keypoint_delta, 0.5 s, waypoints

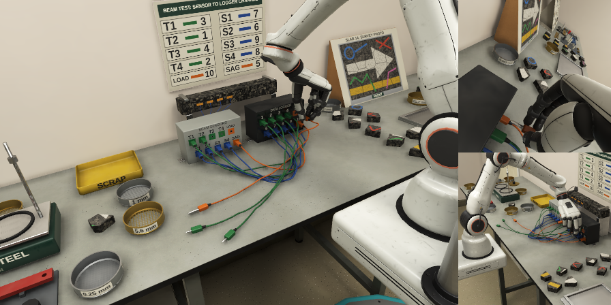R 240 443 1027, -2 100 3, 91 0 41, 9, tips 21 50 177, 34 79 178, 9 81 178, -14 60 80, -31 59 72. Base. Camera 539, -4 49 87, 100 9 0

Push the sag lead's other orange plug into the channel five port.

R495500514506500505490500497t503529489i497486495m499486494r500500500l501500500 B500500500
